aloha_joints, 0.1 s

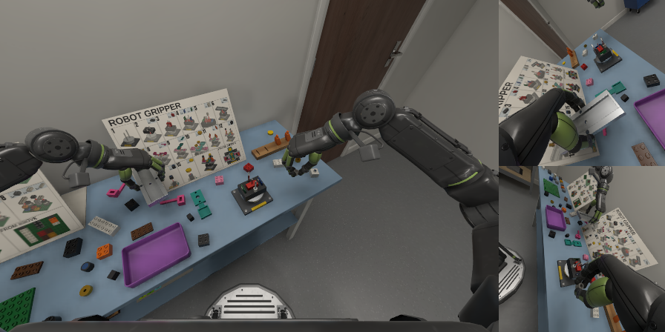R joints 64 50 -53 113 96 -77 -24, 414 -133 1019, 0 0 -100, 16 99 0, 3, tips 14 38 124, 23 56 124, 6 57 124, -10 43 56, -22 41 51. L joints 70 81 -74 113 100 -54 -26, 419 306 964, 0 1 -100, -61 79 1, 52, tips 16 -14 124, 23 -81 125, 6 -80 126, -10 -43 56, -22 -42 51. Torso joints 434. Base. Head 0 49. Camera 101 1 1400, 66 0 -75, 0 -100 0
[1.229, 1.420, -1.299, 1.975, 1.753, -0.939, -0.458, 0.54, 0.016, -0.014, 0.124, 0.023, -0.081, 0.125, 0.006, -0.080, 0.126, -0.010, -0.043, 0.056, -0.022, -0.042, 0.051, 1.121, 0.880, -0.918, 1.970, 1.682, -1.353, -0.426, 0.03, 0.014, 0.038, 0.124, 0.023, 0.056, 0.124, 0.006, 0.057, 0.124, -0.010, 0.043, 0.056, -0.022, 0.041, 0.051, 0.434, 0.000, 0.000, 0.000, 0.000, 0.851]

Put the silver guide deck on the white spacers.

[1.228, 1.420, -1.299, 1.975, 1.754, -0.937, -0.459, 0.39, 0.017, -0.047, 0.116, 0.023, -0.064, 0.123, 0.006, -0.062, 0.121, -0.010, -0.043, 0.056, -0.021, -0.042, 0.051, 1.175, 0.698, -0.993, 1.816, 1.675, -1.381, -0.544, 0.00, 0.016, 0.049, 0.120, 0.022, 0.051, 0.122, 0.006, 0.051, 0.122, -0.010, 0.043, 0.055, -0.021, 0.041, 0.051, 0.435, 0.000, 0.000, 0.000, -0.002, 0.850]
